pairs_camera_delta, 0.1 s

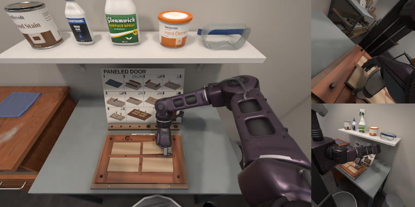R 48 199 585, -1 68 74, 2 74 -68, 54, tips 12 6 104, 20 73 105, 5 73 106, -9 36 47, -18 35 42. Base. Camera 619, 0 -67 -74

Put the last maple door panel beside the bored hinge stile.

position x=+0 y=+3 z=+3 grip=-15 thumb thumb_x=+1 thumb_y=+11 thumb_z=-1 index index_x=-1 index_y=-5 index_z=+0 middle middle_x=+1 middle_y=-5 middle_z=-1 ring ring_x=+0 ring_y=+0 ring_z=+0 little little_x=+0 little_y=+0 little_z=+0 | base forward=+0 left=+0 turn_left=+0.0
